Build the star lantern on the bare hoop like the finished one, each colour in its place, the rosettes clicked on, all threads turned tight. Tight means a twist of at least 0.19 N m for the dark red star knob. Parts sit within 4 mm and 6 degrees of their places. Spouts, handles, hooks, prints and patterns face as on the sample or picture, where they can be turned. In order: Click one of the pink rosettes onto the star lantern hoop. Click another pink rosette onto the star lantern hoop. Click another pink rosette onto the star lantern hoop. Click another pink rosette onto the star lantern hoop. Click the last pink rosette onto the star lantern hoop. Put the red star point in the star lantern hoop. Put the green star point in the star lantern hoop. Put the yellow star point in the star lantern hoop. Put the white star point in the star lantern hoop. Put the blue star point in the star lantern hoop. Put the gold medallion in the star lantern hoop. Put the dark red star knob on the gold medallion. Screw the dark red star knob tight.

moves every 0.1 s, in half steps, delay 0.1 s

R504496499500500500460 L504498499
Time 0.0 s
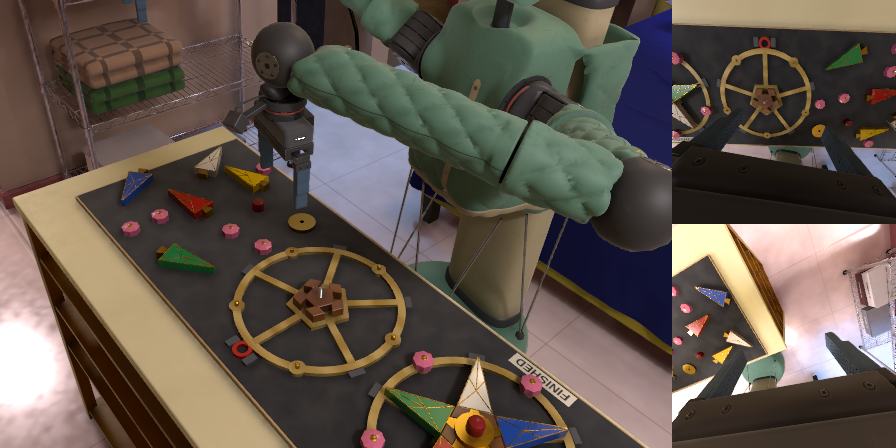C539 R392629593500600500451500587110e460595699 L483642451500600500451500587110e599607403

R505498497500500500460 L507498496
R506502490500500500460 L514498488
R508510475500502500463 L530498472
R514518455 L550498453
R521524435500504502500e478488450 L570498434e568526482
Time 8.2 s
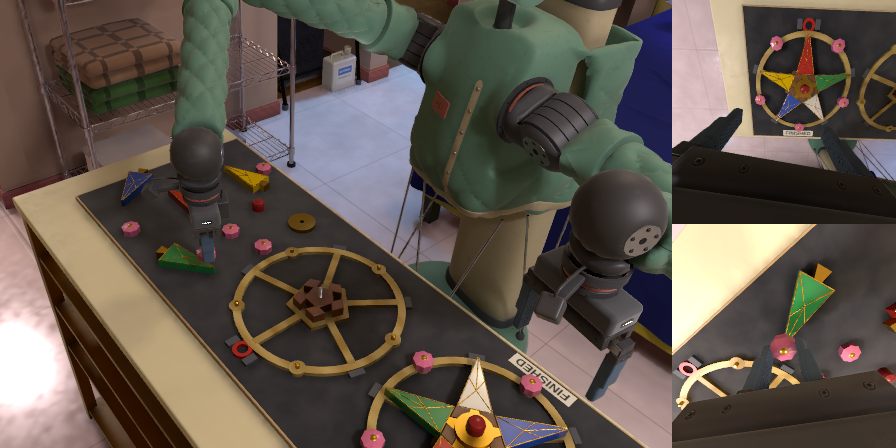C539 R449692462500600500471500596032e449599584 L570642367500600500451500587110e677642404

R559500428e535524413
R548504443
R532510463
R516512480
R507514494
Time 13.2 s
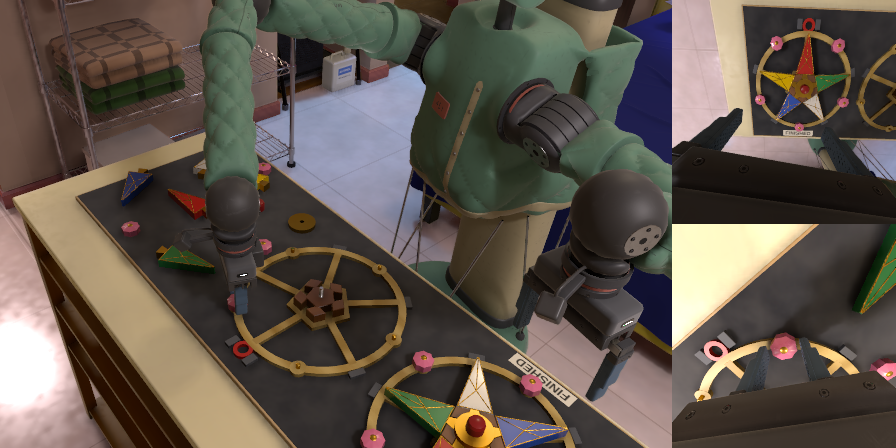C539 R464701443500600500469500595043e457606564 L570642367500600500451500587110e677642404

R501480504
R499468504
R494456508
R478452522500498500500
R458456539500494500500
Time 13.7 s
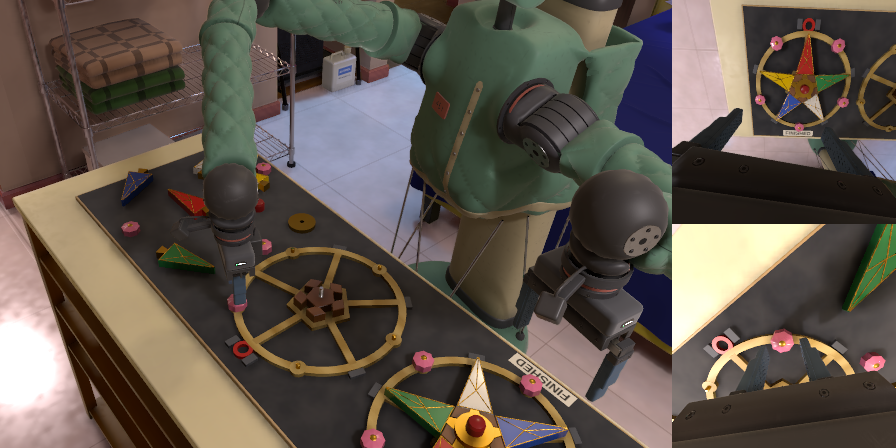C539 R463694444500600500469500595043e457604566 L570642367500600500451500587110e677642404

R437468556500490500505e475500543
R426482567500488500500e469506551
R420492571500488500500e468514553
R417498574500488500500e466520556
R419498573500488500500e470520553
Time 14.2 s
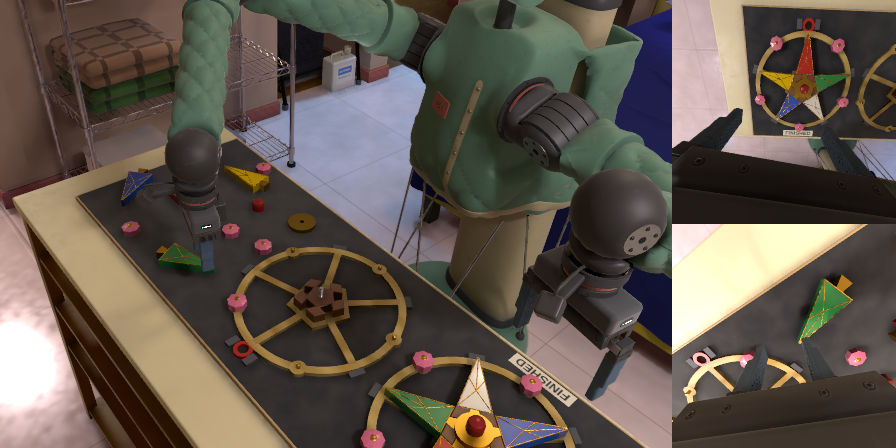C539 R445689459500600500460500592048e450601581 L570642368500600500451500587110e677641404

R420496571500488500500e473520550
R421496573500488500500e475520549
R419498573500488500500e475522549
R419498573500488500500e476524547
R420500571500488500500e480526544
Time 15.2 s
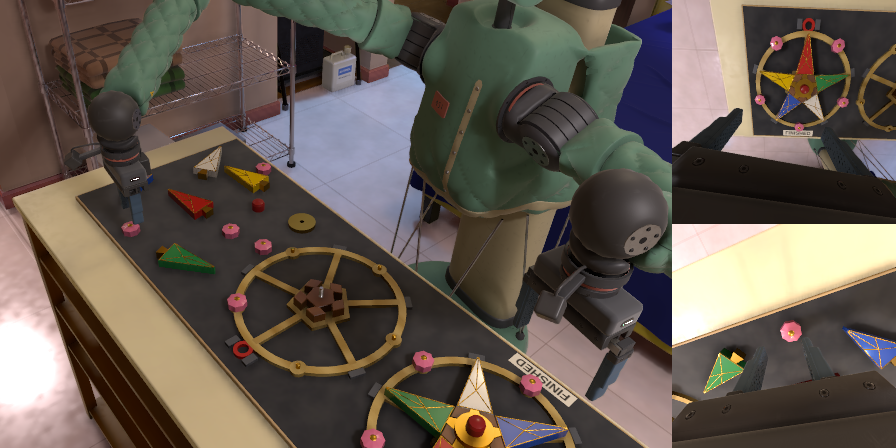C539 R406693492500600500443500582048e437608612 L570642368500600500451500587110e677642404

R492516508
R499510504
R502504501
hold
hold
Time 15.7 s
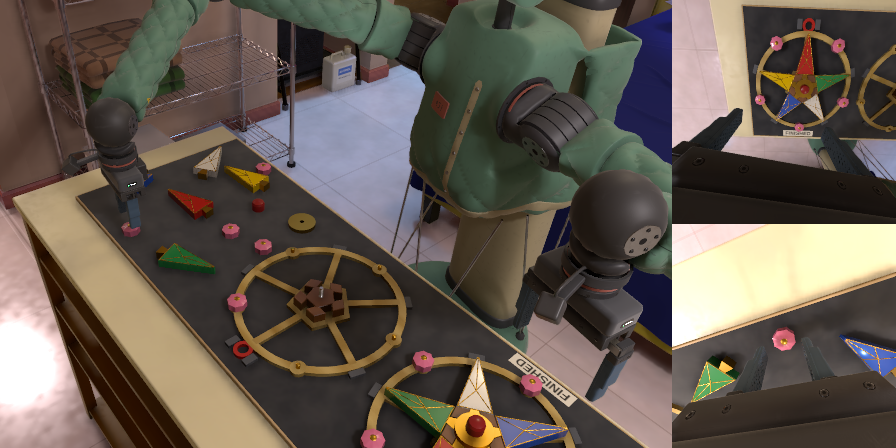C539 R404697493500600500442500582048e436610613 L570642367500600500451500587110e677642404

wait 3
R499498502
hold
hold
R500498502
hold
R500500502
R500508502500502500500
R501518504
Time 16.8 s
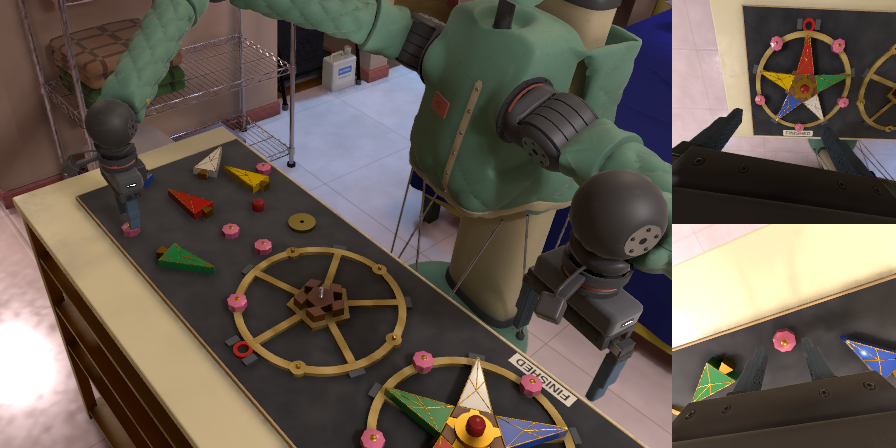C539 R404697493500600500442500582048e436611613 L570642367500600500451500587110e677642404

R501524504500502500500
R501524504
R500518502
R500510502
hold
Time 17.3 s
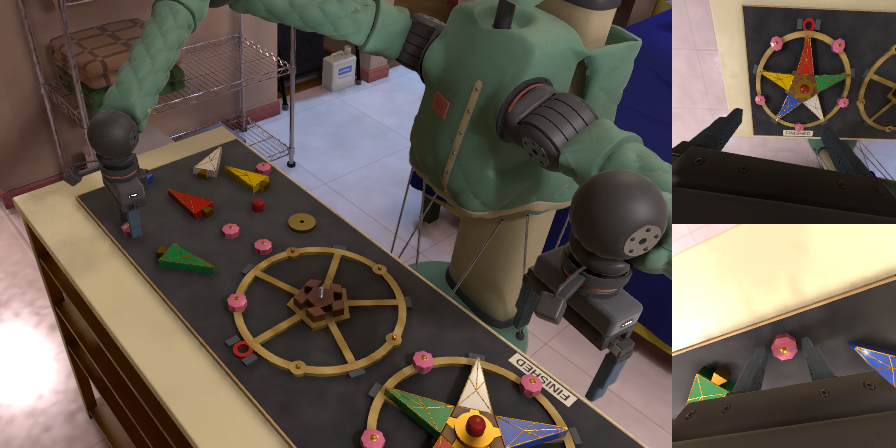C539 R404703493500600500443500582048e435614612 L570642367500600500451500587110e677642404

R501500504
R501498504500500500479
hold
hold
hold
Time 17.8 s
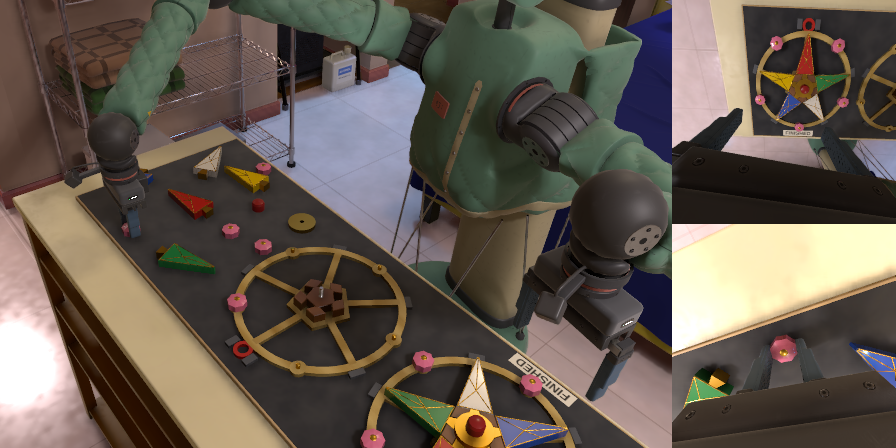C539 R404704493500600500443500582033e435614612 L570642368500600500451500587110e677642404

hold
R500496502498500500492
hold
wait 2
R502488501
R502474501
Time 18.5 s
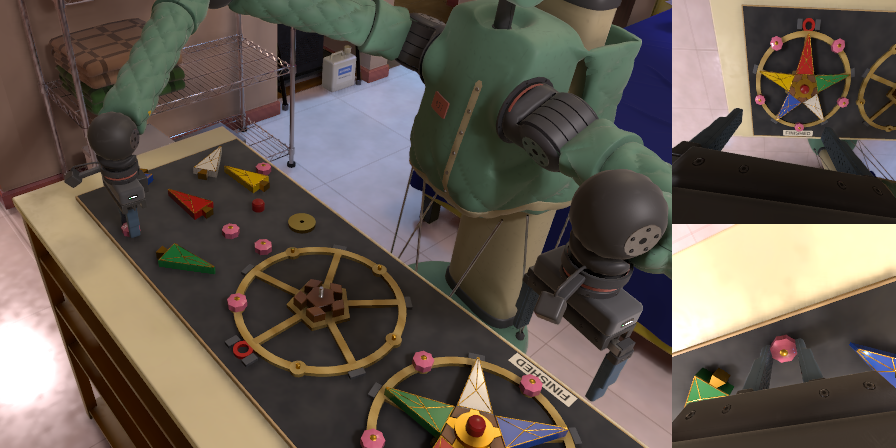C539 R404704493500600500443500582032e435614613 L570642368500600500451500587110e677642404

R504458501e506486484
R509452496500502500500
R527454477
R546466460500504500500
R562480442500506500500
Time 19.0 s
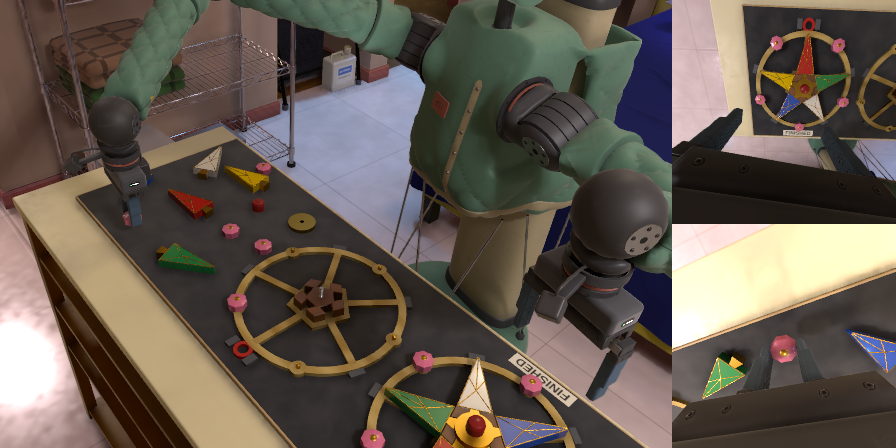C539 R408694490500600500444500583032e437609611 L570642368500600500451500587110e678642404

R574490431500506500500e518496422
R579496425500506500500e522498414
R583496424500508500500e524502414
R583498426500508500500e524508414
R579496427498506500500e527506415
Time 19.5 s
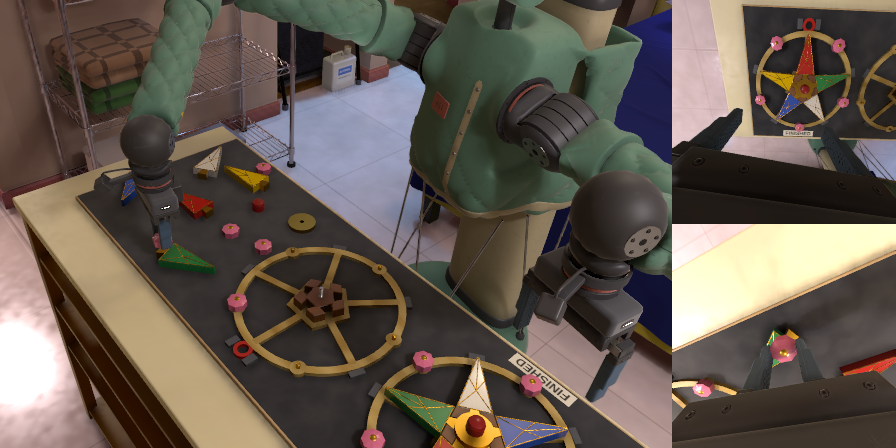C539 R428693471500600501450499586032e442606595 L570642367500600500451500587110e677642404

R577496428498506500500e529508415
R581496425498508500500e534510411
R581496425500508500500e536514411
R579496427500506498500e538516412
R578496430500506498500e541516414
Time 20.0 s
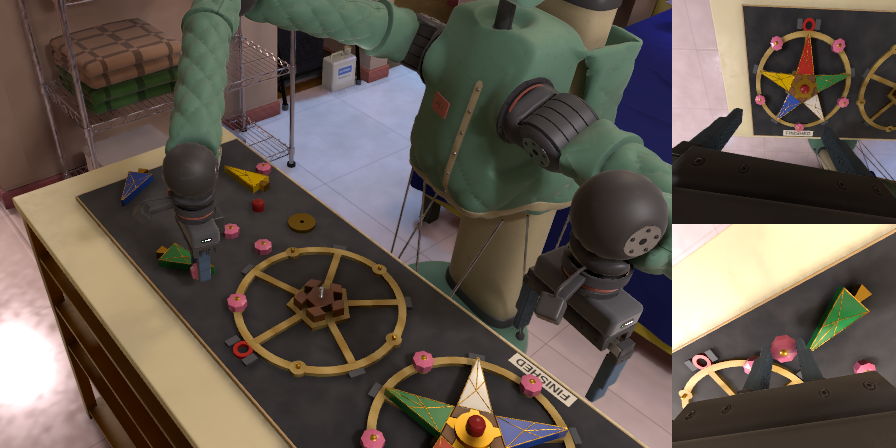C539 R449692451500600500455499590032e450605576 L570642367500600500451500587110e677642404

R580498429498506500500e545518413
R581496427498508500500e550518410
R579496427500508500500
R579496427500506500500
R577498428498506500500
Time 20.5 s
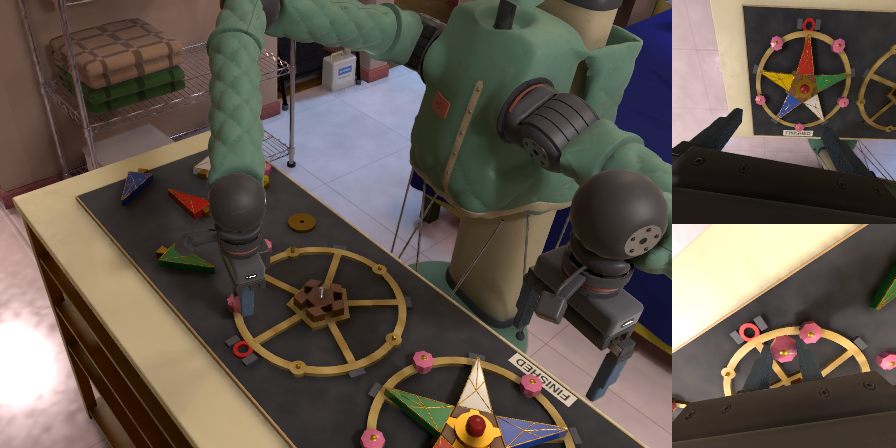C539 R470692431500600501461499592032e462606557 L570642367500600500451500587110e677641404

R577498428498508500500
R578498430498506500500e568530414
R566500441498504500500
R554502452498504500500
R536510471500504500500
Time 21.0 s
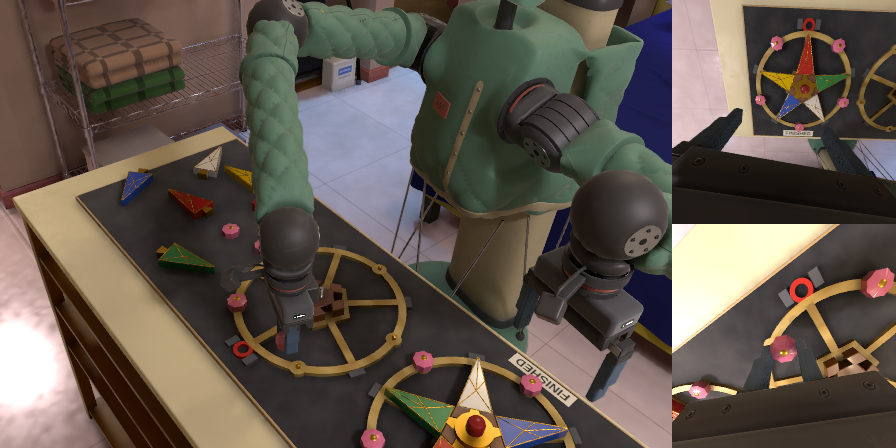C539 R489693413500600500466500594032e477610539 L570642367500600500451500587110e677641404

R519514485
R505512497
R502508501 L501496504
hold
hold
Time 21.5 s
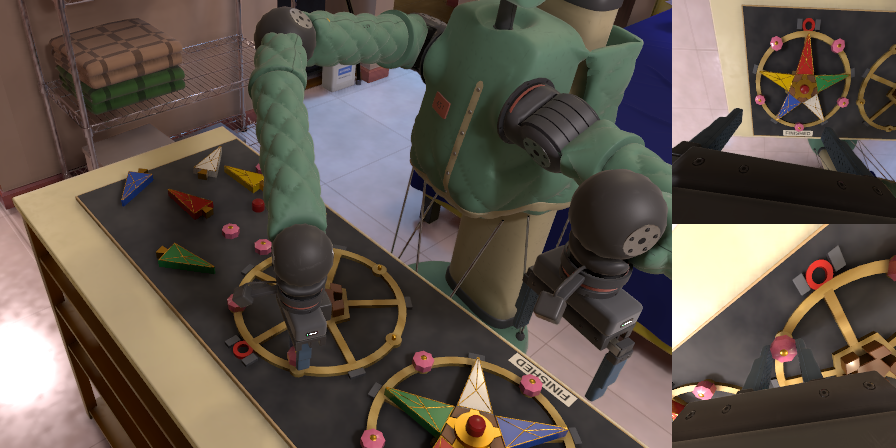C539 R492697409500600500467500595032e481613534 L570642368500600500451500587110e677641404

R500498502
hold
R501498504
hold
hold
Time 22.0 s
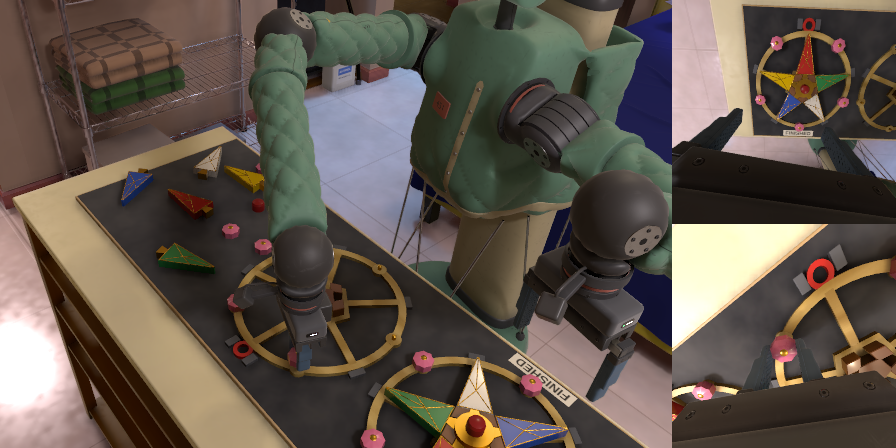C539 R493697409500600500467500595032e481613534 L570642367500600500451500587110e677641404

hold
R501500504
R501506504
R501510504
R501510504
R500512502
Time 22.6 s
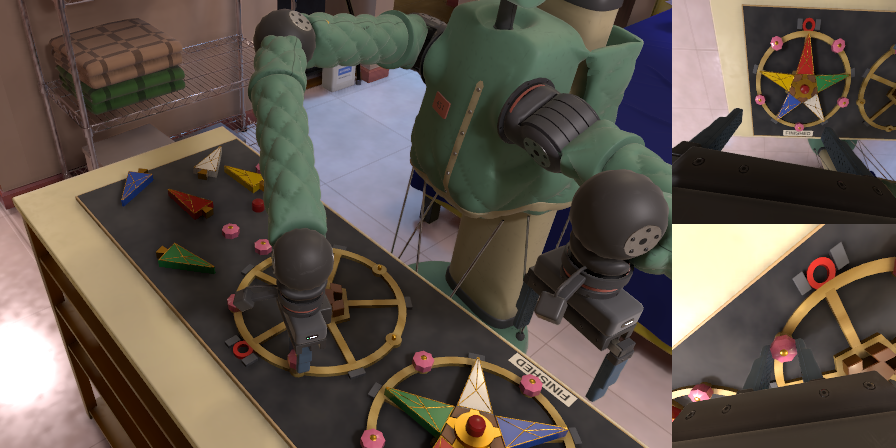C539 R493699409500600500467500595032e480614534 L570642367500600500451500587110e677641404

R500512502
R501516504
R501516504
R501516504
R501520504
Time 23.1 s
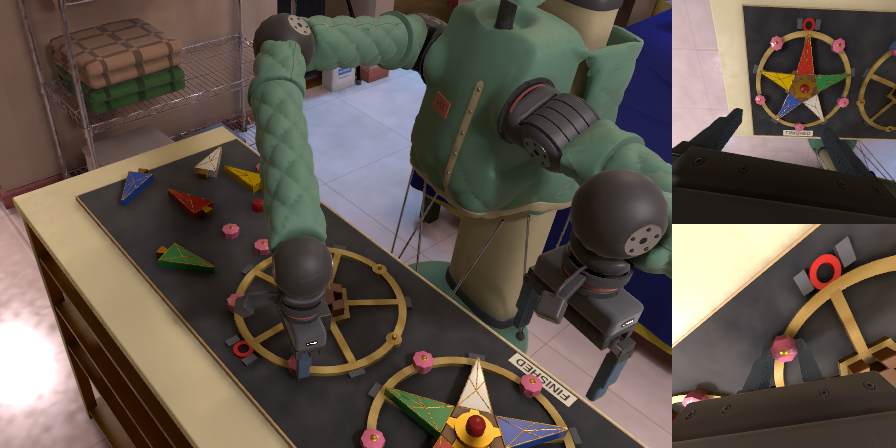C539 R493702409500600500468500595032e480616533 L570642368500600500451500587110e677641404

hold
hold
R501512504
R501504504
R501498504
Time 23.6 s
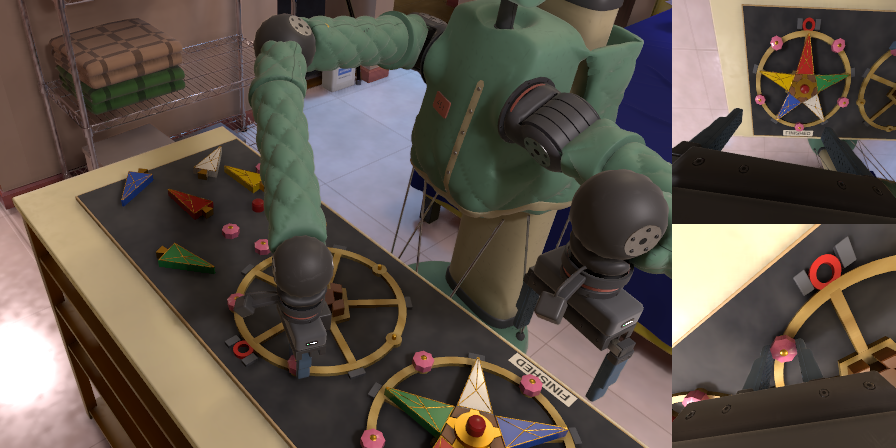C539 R493702409500600500468500595032e480617533 L570642367500600500451500587110e677641404

R501496504e513508487
R501494504e515508484
Re511516485
hold
hold
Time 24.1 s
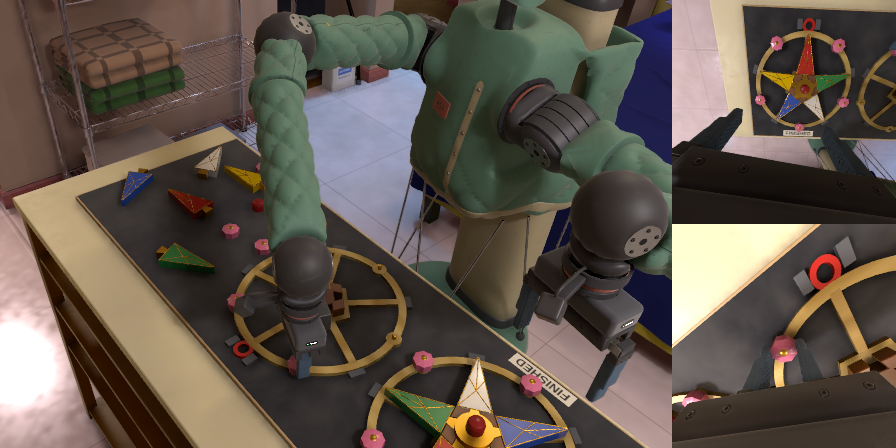C539 R493702409500600500467500595032e480615533 L570642367500600500451500587110e677641404

hold
hold
hold
R501494504
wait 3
R501496504500502500511
hold
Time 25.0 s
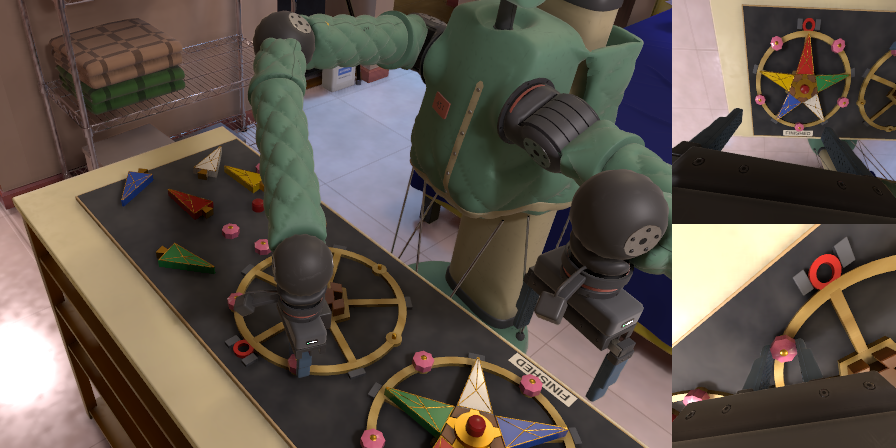C539 R493701410500600500468500595032e480615533 L570642367500600500451500587110e677641404

hold
hold
R500492502
R500480502
R498466507500498500500
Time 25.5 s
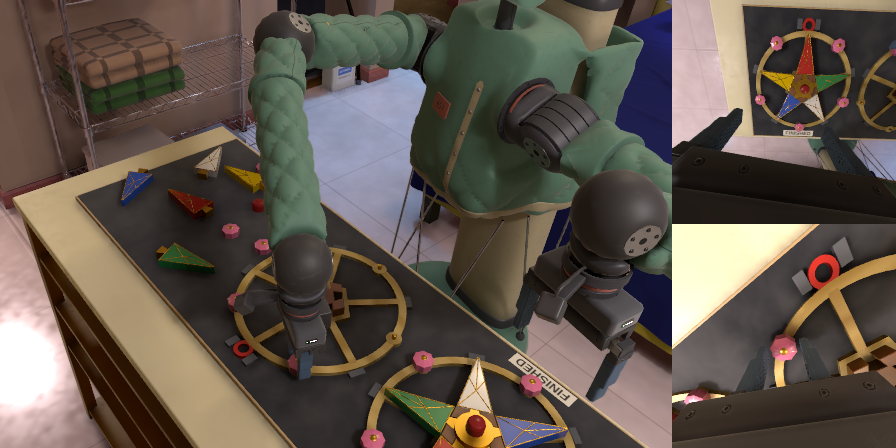C539 R493701410500600500468500595043e480615533 L570642367500600500451500587110e677641404

R495452514
R488450534500496500500
R477456559500494500500
R464468583500492500505e457472554
R458484597500490500500e448476566
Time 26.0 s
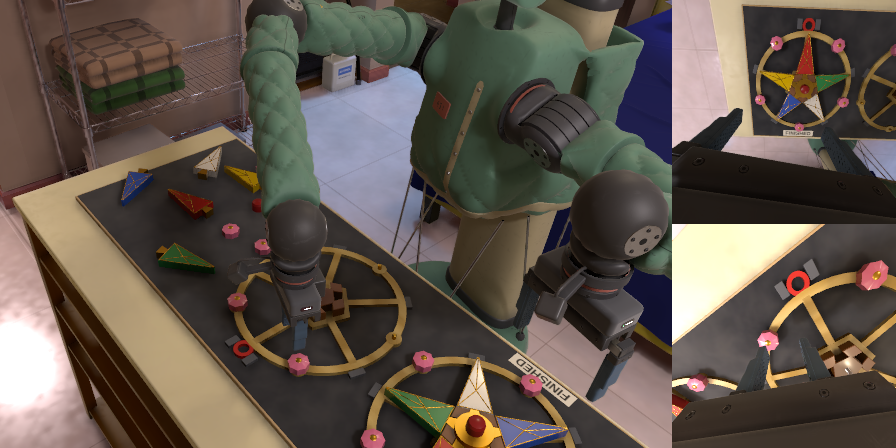C539 R490691416500600500465500594043e476608540 L570642367500600500451500587110e677641404

R457492603500488500500e445484571
R456498605502488500500e444492575
R457496603502488500500e449492576
R457496601500488500500e452494575
R457496603500488500500e455496579
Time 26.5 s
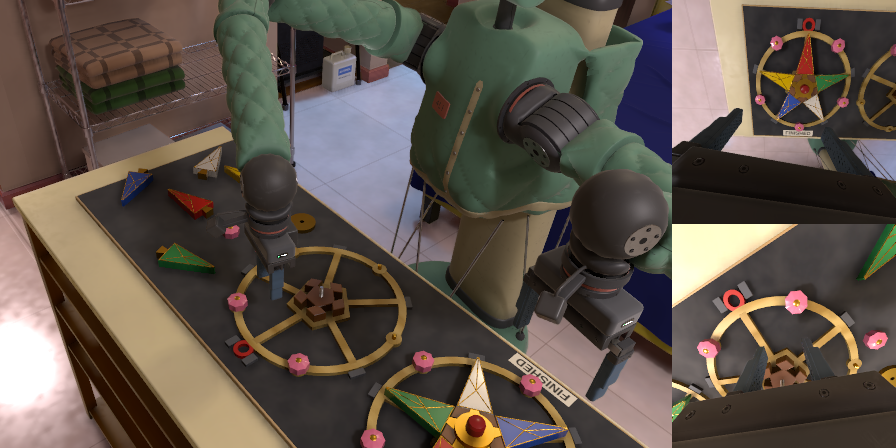C539 R477689444500600500455500589048e461599563 L570642367500600500451500587110e677641404

R456498605502488500500e458500580
R456496605502488500500e460500582
R456498605500488500500e463502583
R459498601500488500500e466504582
R457500603502488500500e469508584
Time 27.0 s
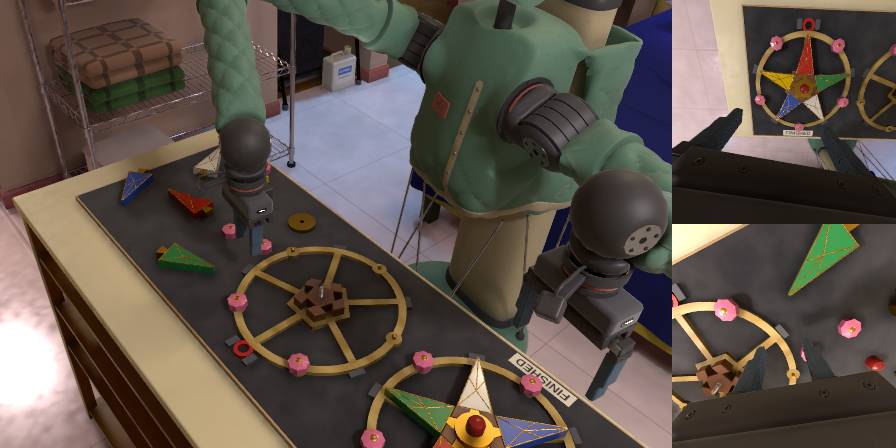C539 R465689471499600499445500584048e449595589 L570642368500600500451500587110e677642404

R460504598502488500500e472512579
R462512589500490500500e476516570
R470520571500492500500e481518550
R479526548
R490524527
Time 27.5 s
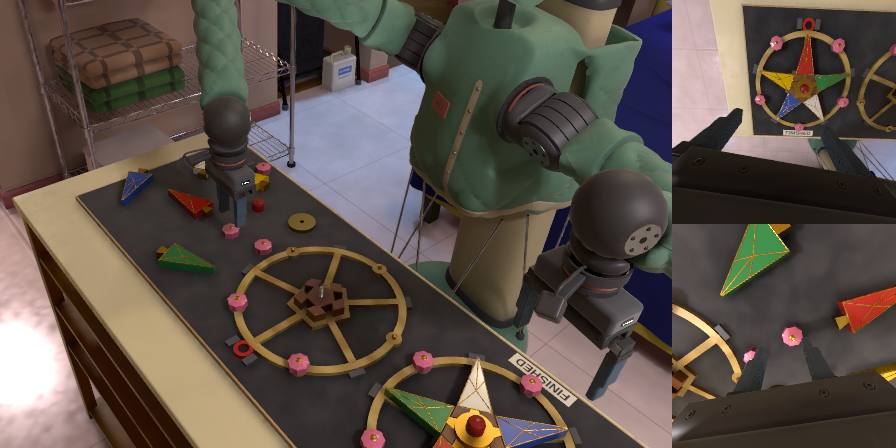C539 R455693493500600500438500578048e442596612 L570642368500600500451500587110e677642404

R497518511500498500500
R501510506
R501504504
hold
hold
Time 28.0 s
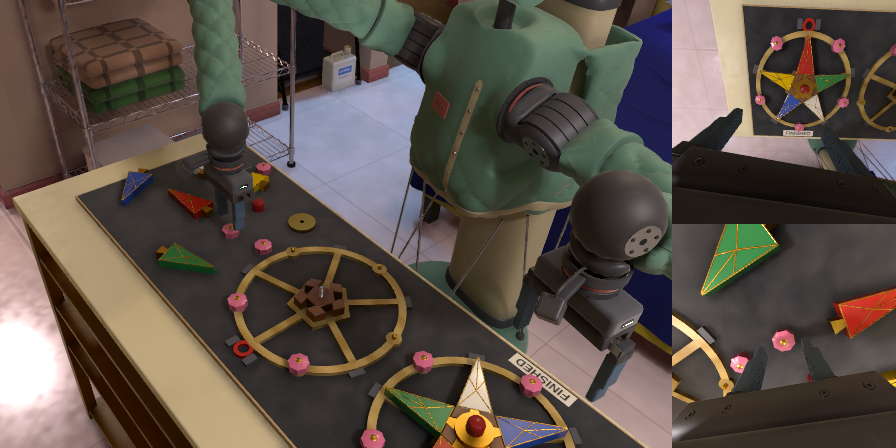C539 R454697495500600500437500578048e441599614 L570642368500600500451500587110e677642404

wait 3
R500500502
hold
hold
R502496501
hold
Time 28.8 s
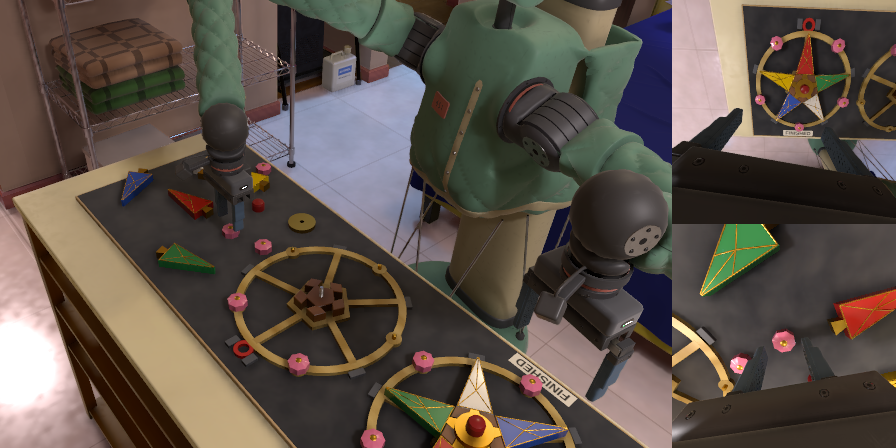C539 R454697495500600500437500578048e441599614 L570642368500600500451500587110e677642404

R500498502
R500508502500504500500
R500520502500506500500
R500526502500504500500
R500524502500502500500
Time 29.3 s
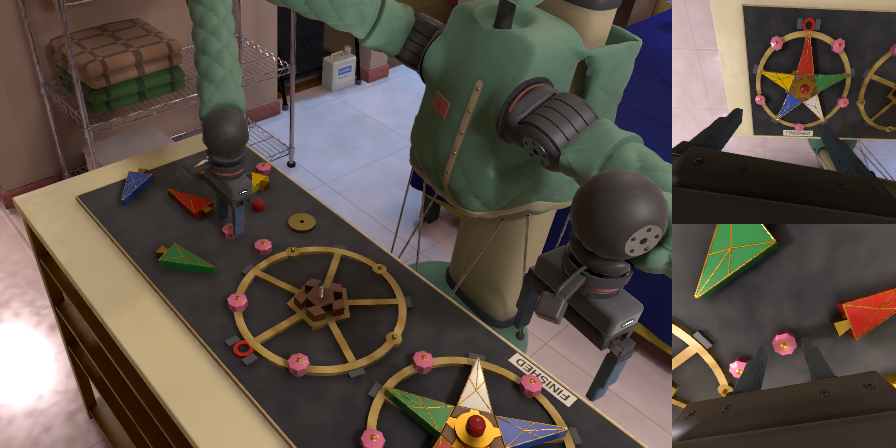C539 R454700495500600500439500579048e440600613 L570642368500600500451500587110e677642404

R500516502500502500500
R501508504e500508484
R501502504
hold
hold
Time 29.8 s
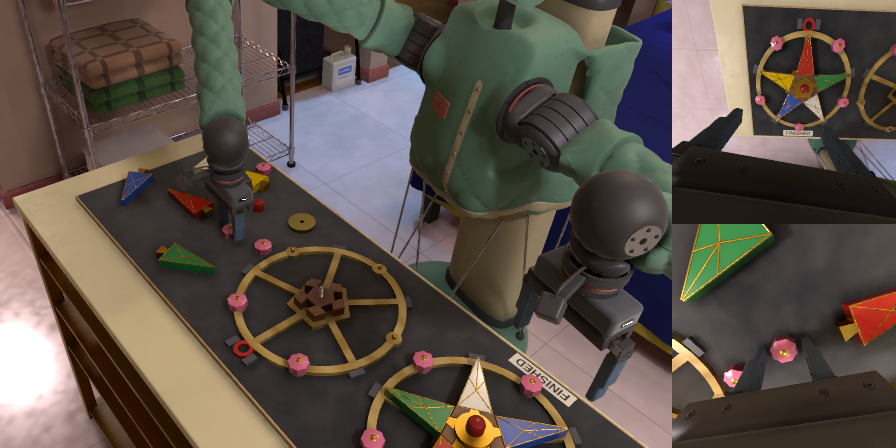C539 R454704495500600500440500580048e440602612 L570642368500600500451500587110e677642404

R500498502500500500479
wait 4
R500496502500500500492
hold
hold
hold
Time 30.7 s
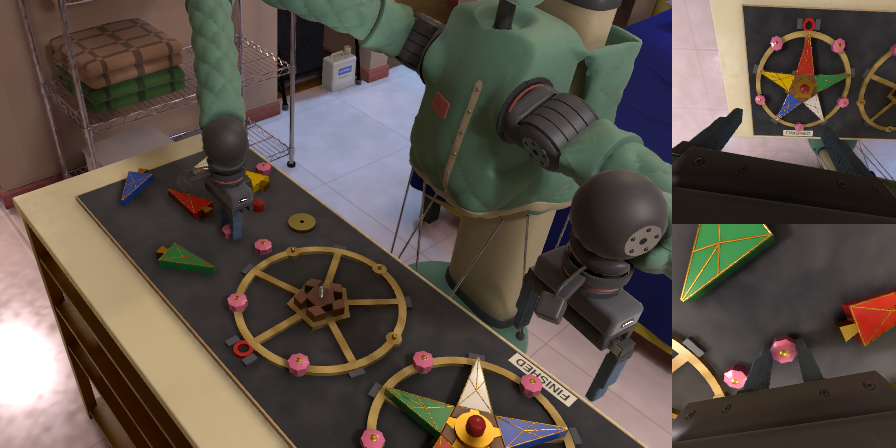C539 R454704495500600500440500580032e440602612 L570642367500600500451500587110e677642404

R501488504
R501476504
R504462501
R510454498500502500500
R526454490500508500500e512478481
R545464483500514500500e516476465
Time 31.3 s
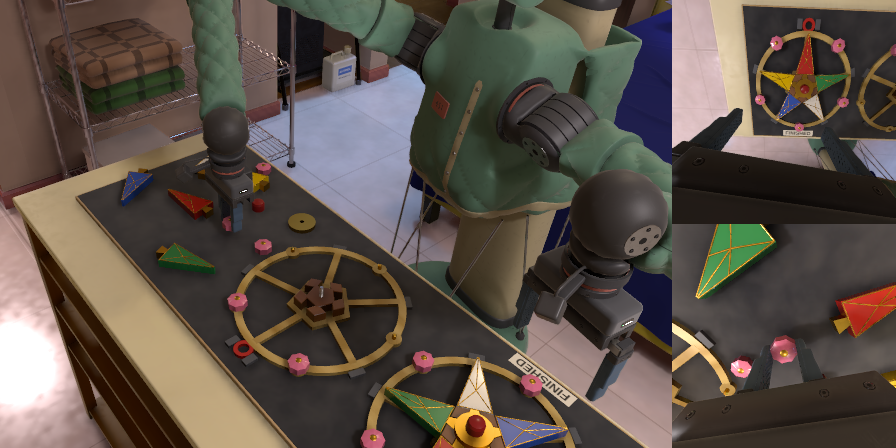C539 R455699495500600500440500580032e441599613 L570642368500600500451500587110e677642404

R569476471500520500500e520476448
R582488466500526500500e523482435
R590496462500528500500e526482428
R588498462498528500500e528484427
R575502470498522500500e526490436
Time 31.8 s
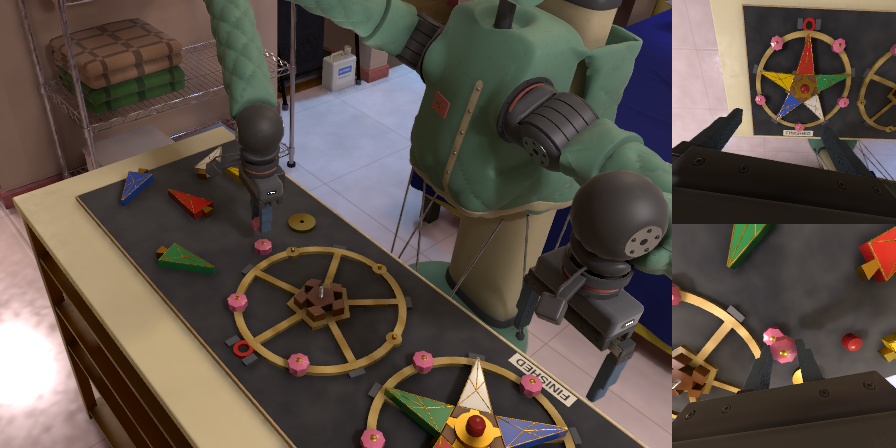C539 R473693487500600501457499590032e447591602 L570642367500600500451500587110e677642404

R560506477500518498500e520498446
R540512486500512498500e512508456
R521512493500508500500
R508512500
R502508501
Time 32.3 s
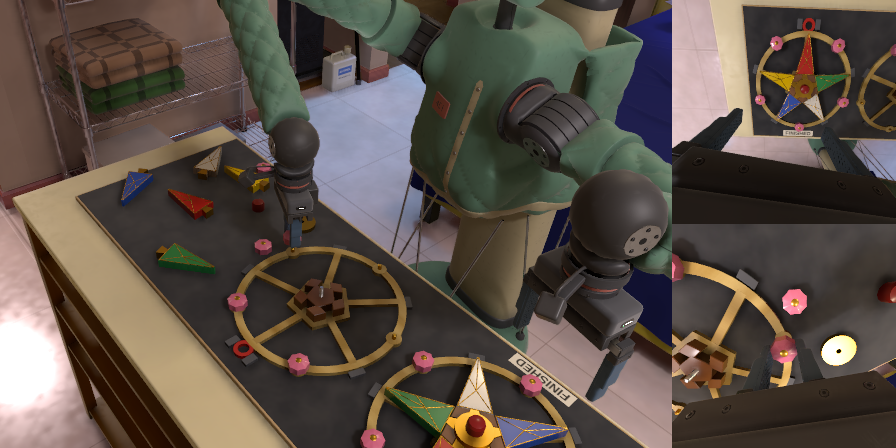C539 R487695481500600500471499596032e452588591 L570642368500600500451500587110e677642404

hold
hold
hold
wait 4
R503502503
R503506503
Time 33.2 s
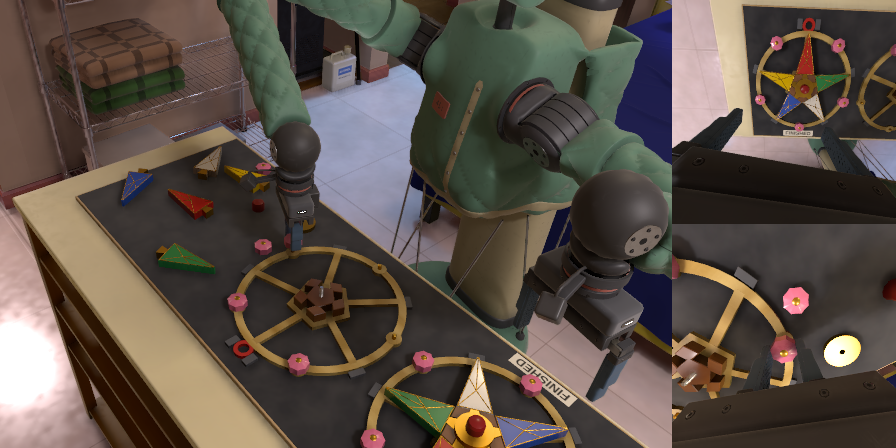C539 R487697480500600500471499596032e452589591 L570642367500600500451500587110e677642404

R501510504
R500512502
R500514502
R500514502
R500516502
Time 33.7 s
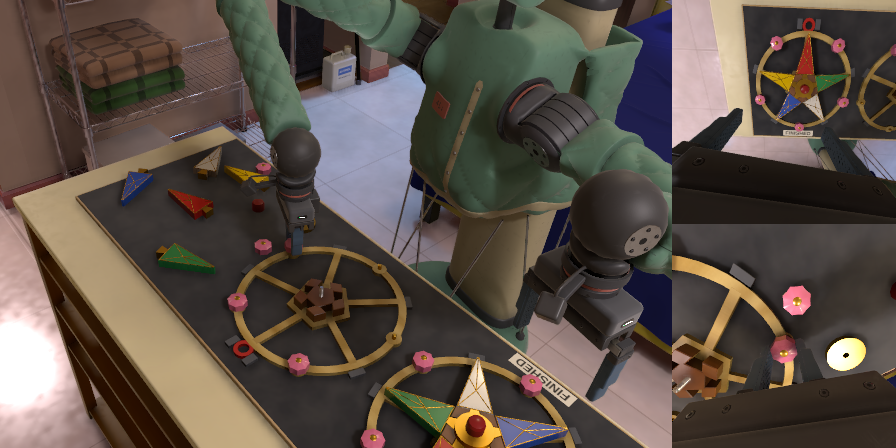C539 R487700481500600501471499596032e452590590 L570642368500600500451500587110e677642404

R500524502
R500518502
R500520502
hold
hold
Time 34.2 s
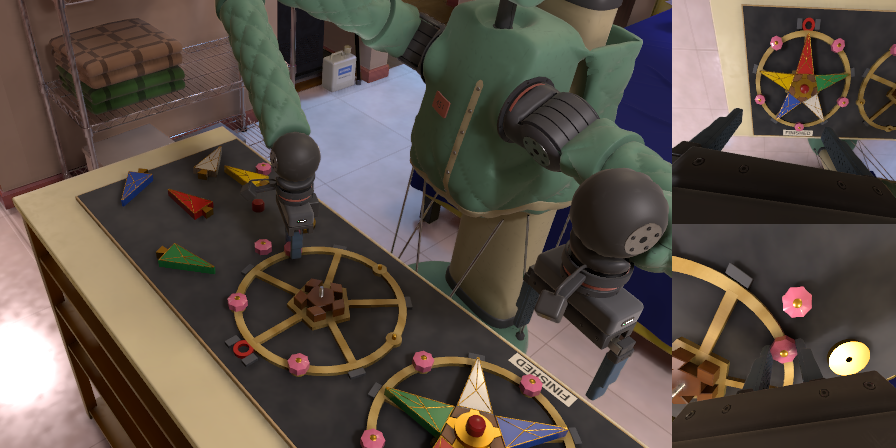C539 R487702481500600500472500596032e451592589 L570642368500600500451500587110e677641404

R502512501
R502504501
R502498501e502504489
R503494503e502502491
R503494503e500504492
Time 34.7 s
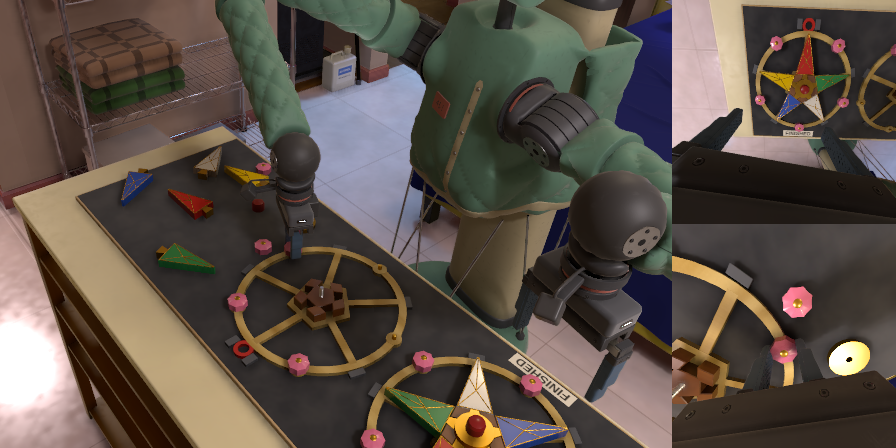C539 R487702481500600500472499596032e451592589 L570642367500600500451500587110e677641404

hold
hold
hold
R500494502500500500511
hold
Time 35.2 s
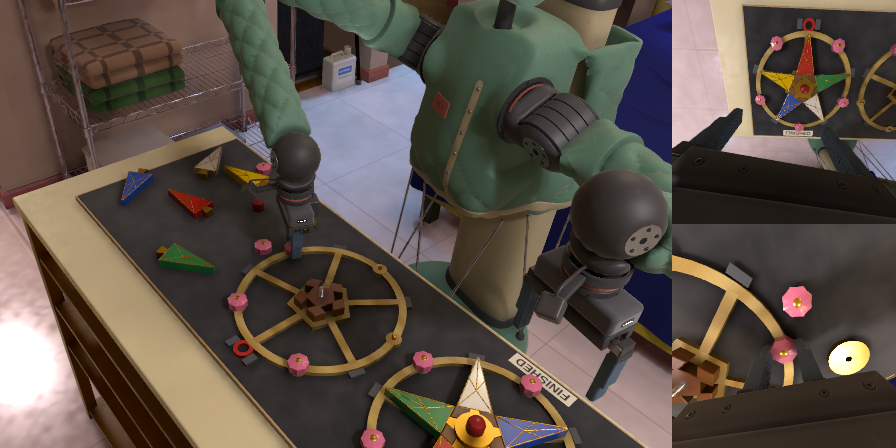C539 R487702481500600501472499596032e452591589 L570642368500600500451500587110e677642404

hold
hold
hold
R500490502
R501478504
R499464504498502500500
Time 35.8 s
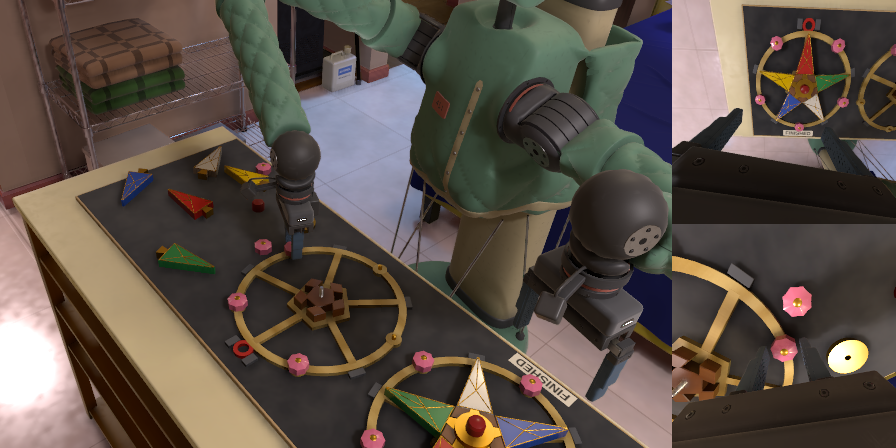C539 R487701481500600501472499596043e452591589 L570642367500600500451500587110e677642404

R497454503498506500500
R489452505500522500500e509482504
R481456507500538500505e513478503
R471470507500552500500e513478503
R467486508500560500500e510484500
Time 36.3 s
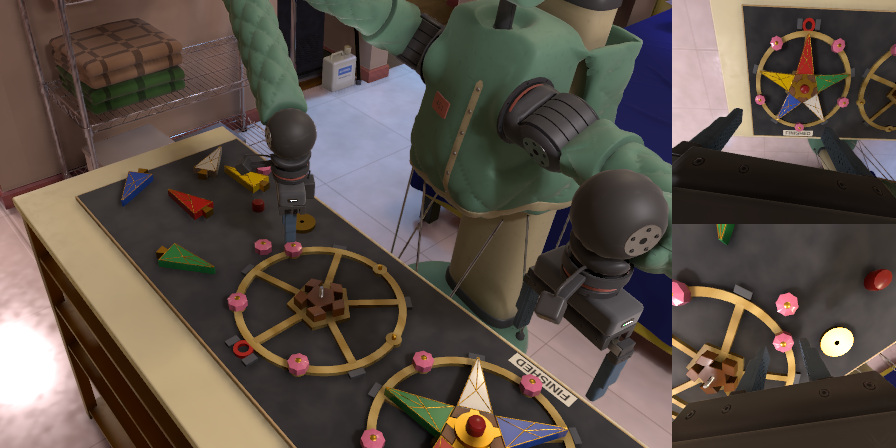C539 R484690481499600500491500600048e454585593 L570642368500600500451500587110e677642404

R465496510500562500500e509486496
R464500511500564500500e511488493
R467508510500558500500e508494490
R473516507498550500500e506500484
R479524505498538500500e502506481
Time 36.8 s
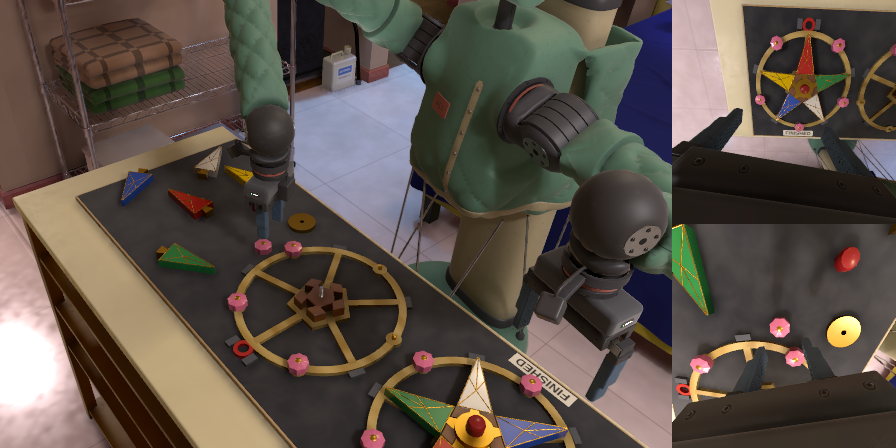C539 R476690483500600500540500592048e457579595 L570642368500600500451500587110e677642404

R487526505500524500500
R495522505500512500500
R499516504
hold
R502500501
